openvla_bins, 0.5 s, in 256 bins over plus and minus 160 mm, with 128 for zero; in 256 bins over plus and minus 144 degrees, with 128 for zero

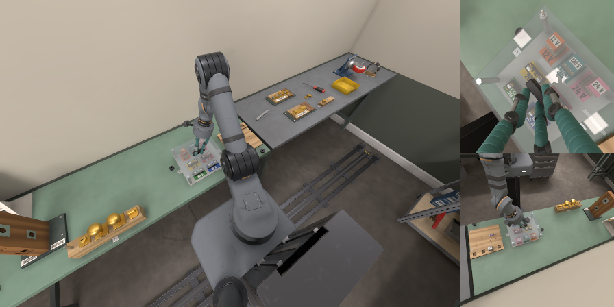R -181 -11 909, -28 69 67, -56 -68 47, 25. Base. Camera 840, 0 -57 -82

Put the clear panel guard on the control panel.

129 129 128 128 128 128 89 128 128 128
